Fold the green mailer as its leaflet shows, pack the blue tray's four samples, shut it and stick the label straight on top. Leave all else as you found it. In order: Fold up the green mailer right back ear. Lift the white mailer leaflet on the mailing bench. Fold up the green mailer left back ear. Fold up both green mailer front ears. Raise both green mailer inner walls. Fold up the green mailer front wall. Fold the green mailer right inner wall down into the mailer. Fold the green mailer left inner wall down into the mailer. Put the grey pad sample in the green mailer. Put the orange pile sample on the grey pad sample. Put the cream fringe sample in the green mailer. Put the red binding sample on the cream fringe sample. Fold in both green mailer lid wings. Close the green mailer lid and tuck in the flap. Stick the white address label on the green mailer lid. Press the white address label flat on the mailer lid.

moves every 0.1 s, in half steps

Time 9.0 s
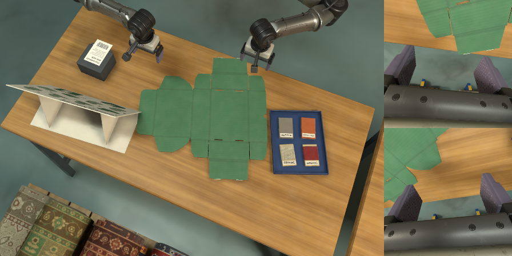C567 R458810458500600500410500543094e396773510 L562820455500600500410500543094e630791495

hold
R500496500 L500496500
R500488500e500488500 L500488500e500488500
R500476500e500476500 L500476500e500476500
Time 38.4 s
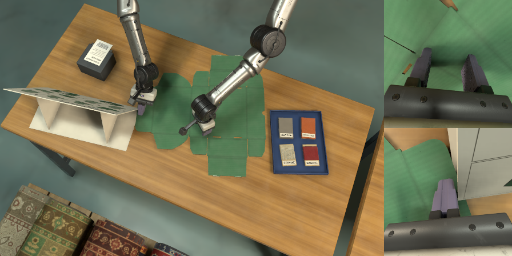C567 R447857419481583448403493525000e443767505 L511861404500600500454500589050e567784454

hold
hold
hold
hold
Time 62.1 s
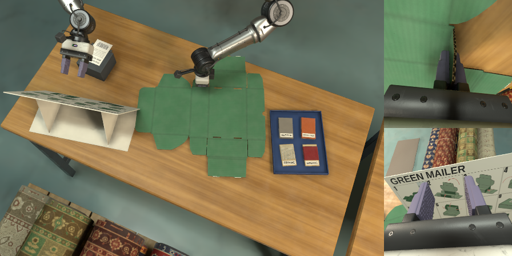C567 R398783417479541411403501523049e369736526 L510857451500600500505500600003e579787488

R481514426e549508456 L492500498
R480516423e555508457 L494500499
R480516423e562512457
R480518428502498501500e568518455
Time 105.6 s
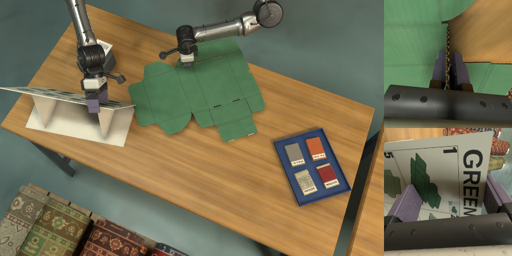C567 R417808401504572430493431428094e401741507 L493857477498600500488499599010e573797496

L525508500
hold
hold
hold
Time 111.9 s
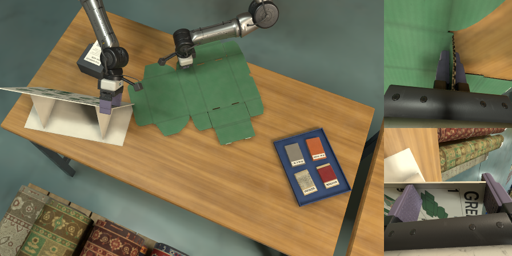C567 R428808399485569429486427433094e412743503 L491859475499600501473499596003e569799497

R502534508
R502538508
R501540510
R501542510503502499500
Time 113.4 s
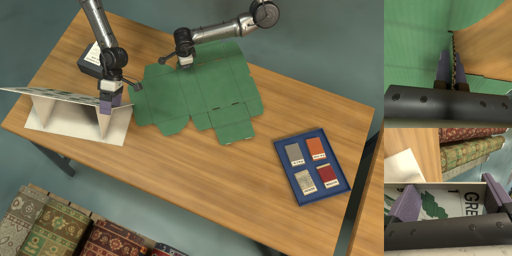C567 R428808399485569430486428432094e412744504 L491859475498600498473502596003e571799498

R500546512 L539528537
L540530540
R499548511
L538532539
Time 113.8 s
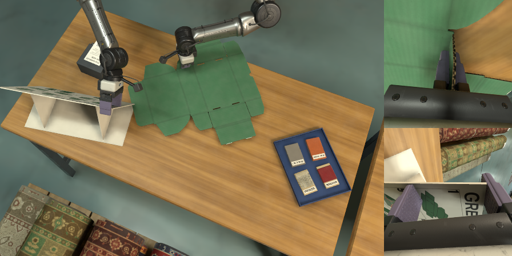C567 R428808399485570430485429431094e412744504 L492859476497600496473503596003e572799499

hold
R499548511
hold
L534534537
L533534539
L529536543507498495500
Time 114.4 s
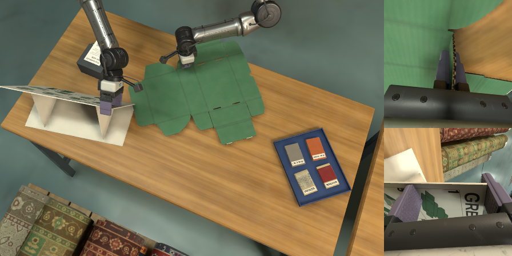C567 R428809399485571431485429431094e413744503 L492859476498600496472503596003e572799499

L525536550509494496500
L518538555509490496500
L511538563510486499500
L502538572512482500500
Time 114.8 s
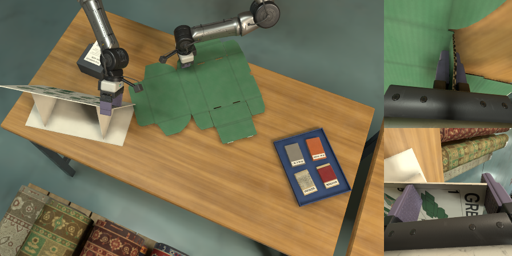C567 R428809399485571431484430431094e412744503 L491859477500600494469505595003e571800500

L495536575513480500500
L492536578514480503500
L489536578514478503500
L488536580512478502500
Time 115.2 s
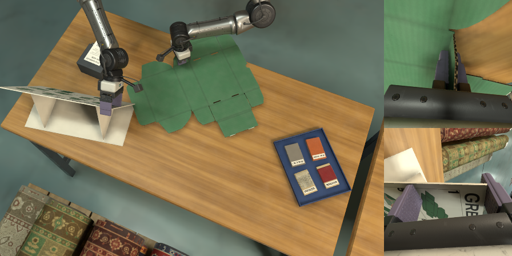C567 R428809399485571431485430430094e412744504 L487859481500600494459505591005e567803503

L483536582512480502500
L481536581514480503500
L479536580514480503500
L479536580514480503500
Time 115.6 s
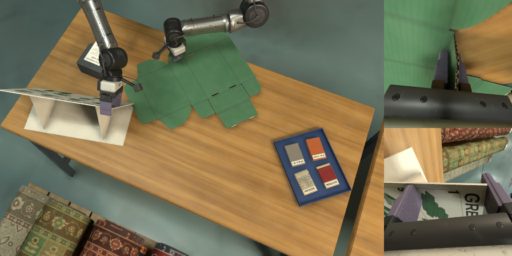C567 R428809399486572432487430430094e411744504 L481859486501600495448505585006e561806507

L477536579512480502500
L476536578511482504500
L475536575513482505500
L476536573513482505500
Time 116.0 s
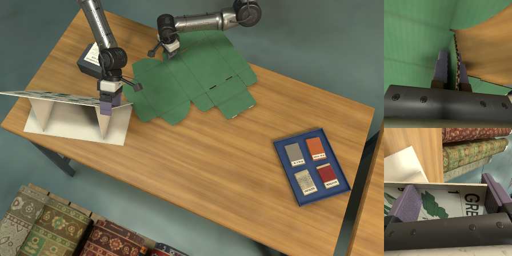C567 R428809399487572432488431429094e411744504 L474859490502600495439505579007e554809510

L477534572513484505500
R502548508 L480534569511484506500
L481534567511486506500
L483534564511488506500
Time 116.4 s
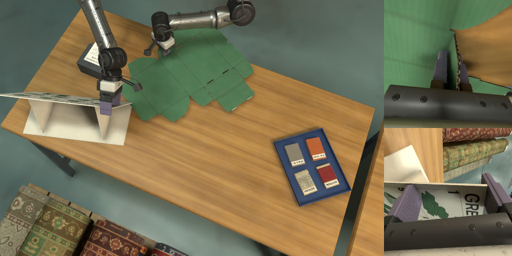C567 R427809399487572432489431428094e411744504 L469859494502600495432505573008e549811513

L484534562512488507500
hold
L500534555
hold
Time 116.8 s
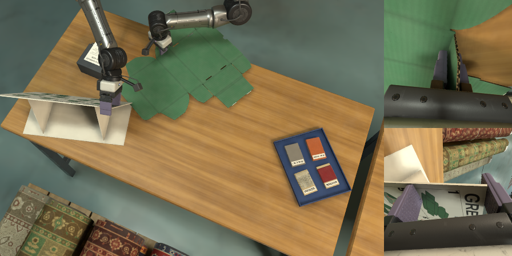C567 R427809399487572432489431428094e411744504 L466859495502600496429504571008e546811514

hold
hold
hold
hold
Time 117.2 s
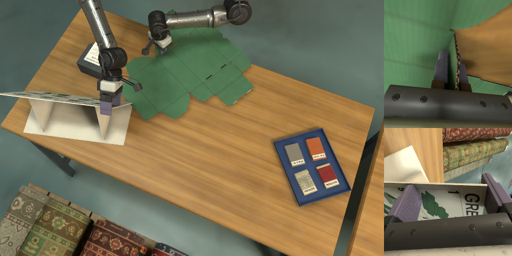C567 R428809399487572432488431429094e411744504 L466859495501600496429504571006e546811514

L507532549
hold
hold
hold
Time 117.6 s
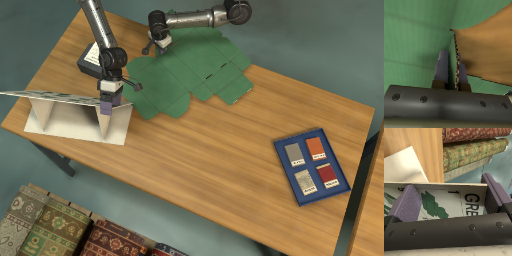C567 R428809399487572432488431429094e411744504 L466859496501600497429503571006e546811514

hold
hold
hold
hold
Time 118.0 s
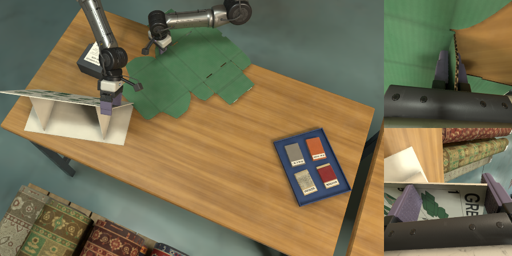C567 R428809399487572432487431429094e411744504 L466859496501600497429503571005e546811514

L509532546
L517532544507502504500
L526532539508508502500
L535534535508512502500
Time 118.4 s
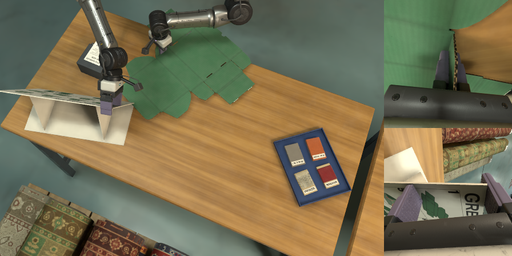C567 R428809399487572432487430429094e411744504 L466859496499600497432502573003e548811514

L546534532507514499500
L556536526505516496500
L564536521503522495500
L565536519503526495500
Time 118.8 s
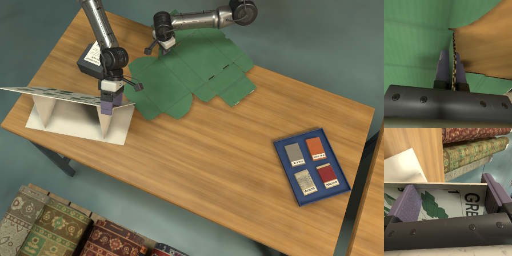C567 R429809399486572432485430430094e412744503 L470859494497600498438500578003e553810512

L567536516503528495500
L570536513503526495500
L570536509503526495500
L571536507503526495500
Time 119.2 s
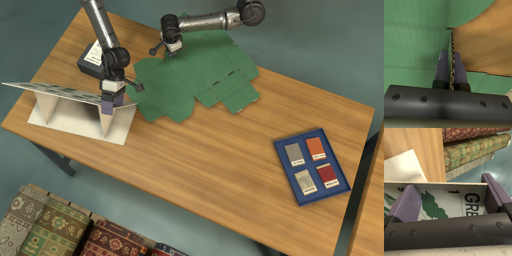C567 R429809399485572432482431430094e413744503 L478859491497600499448499586005e560807509

L572536503501524494500
L571536500501524494500
L570536497501524494500
L568534496501524494500
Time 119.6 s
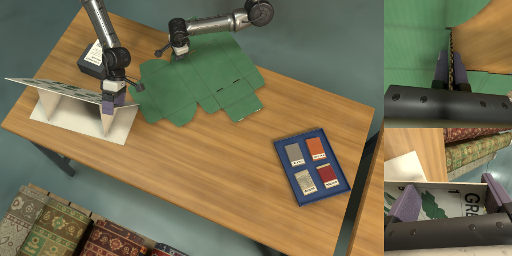C567 R430809400486573433480431430094e414744503 L485859487497600500459499591006e567804505

L566534495499522493500
R477546504 L563534493499522493500
L560534494499520493500
L557534492498518495500
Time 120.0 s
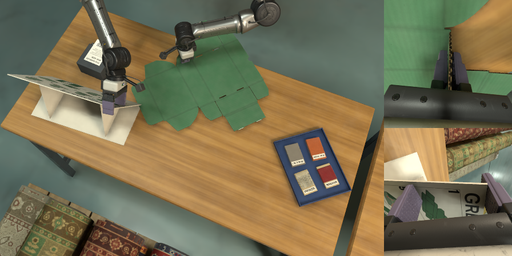C567 R431809400487573433478432430094e414744503 L492859483497600501470499595007e572800502

R475544504 L554534493498518495500
L550534496498516495500
L548534496498514495500
hold
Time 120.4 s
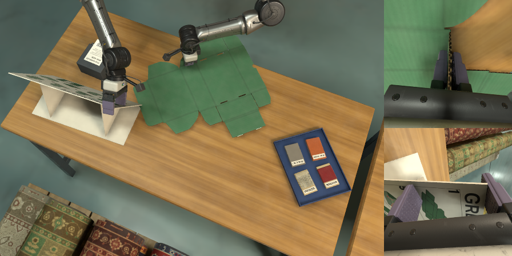C567 R431809400487573433478432430094e414744503 L496859479497600501477498597007e576798500

hold
hold
hold
L528532515
L522532521500498496500
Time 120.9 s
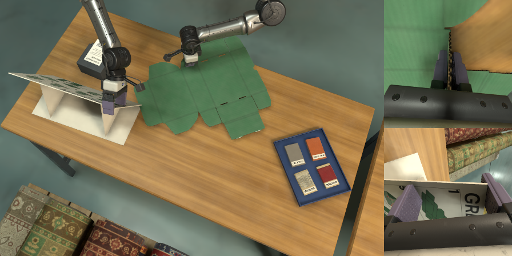C567 R431809400487573433478432430094e413744503 L496859478498600500478499598007e576798500

L516532529500492496500
L506532540500488496500
L496532548504486497500
L485532560506484501500
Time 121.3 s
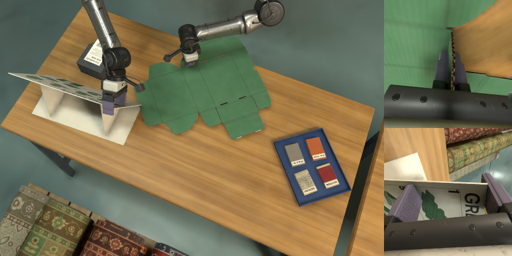C567 R431809400487574434478433430094e413744503 L496859479500600497469503595004e574800502

L476532569508484502500
L477532572508484502500
L479534573509484500500
L481534572511484501500
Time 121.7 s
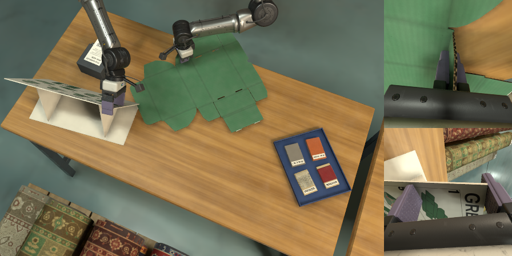C567 R430809399486573433481431430094e413744503 L489859484500600495458504591003e569803505

L484534571511484501500
L489534567511486501500
L494536565511488501500
L502536558
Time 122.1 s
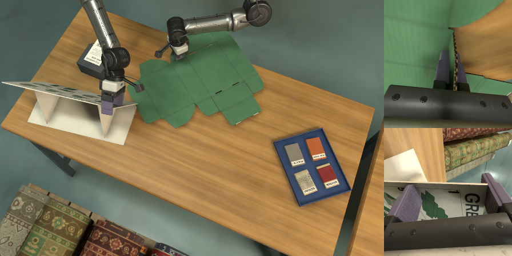C567 R429809399485572433482431430094e412744503 L484859487500600495451505587003e564806507

L510536553512494502500
hold
R487546507
hold
L512536552
hold
L510536553
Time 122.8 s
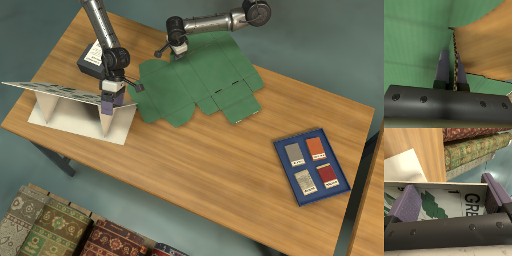C567 R429809399485572433482431430094e413744503 L484859488500600495450504587003e564806508

L510534553511494501500
L509534555
L510536553
L510536553
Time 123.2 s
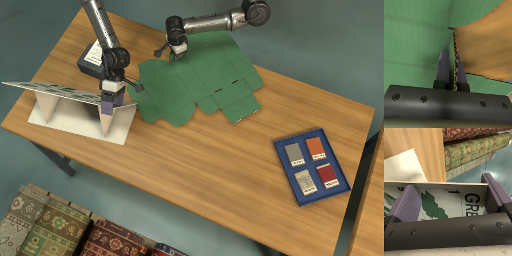C567 R429809399485572433482431430094e413744503 L483859488500600495449505586003e563806508

L509536555512494502500
L507536554
L507536554
L507536554511494501500
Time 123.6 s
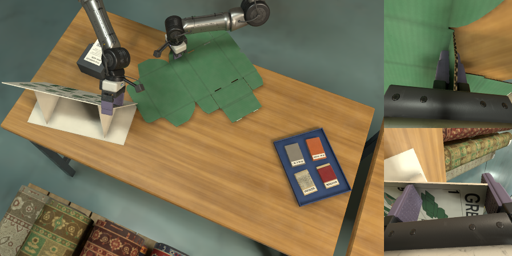C567 R429809399485572433482431430094e413744503 L482859488500600495449504586003e563807508

L506536556
L507536554511494501500
L507536554
L506536556
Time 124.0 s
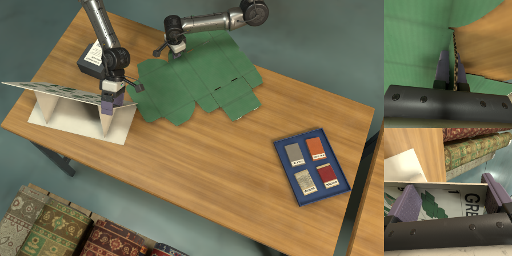C567 R429809399485572433482431430094e413744503 L482859489501600495447504585003e562807509

L506534556511494504500
L506536556
L506536556511494501500
L503536557511494501500
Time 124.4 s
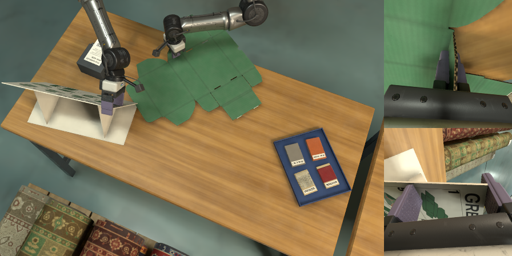C567 R429809399485573433483431430094e413744503 L481859490500600495446504584003e561808510

L503534557511494501500
L506536556512494502500
L506536556
L504534555511494501500
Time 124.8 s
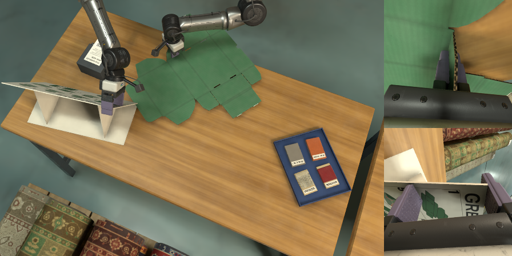C567 R429809399485573433483431430094e413744503 L480859491500600496444504583003e560808510

L503534557
L503536557510494503500
L504536555511494504500
L503536557
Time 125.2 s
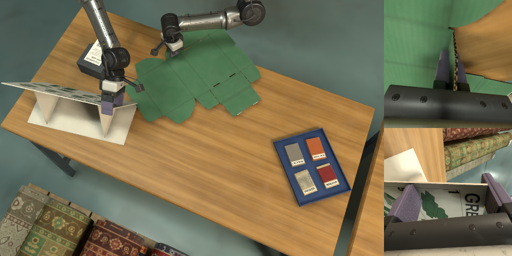C567 R429809399485573433483431430094e412744503 L478859491501600495443504582003e559809511

L502536556511494501500
L501534557511492501500
L502534556
L504536555511494504500
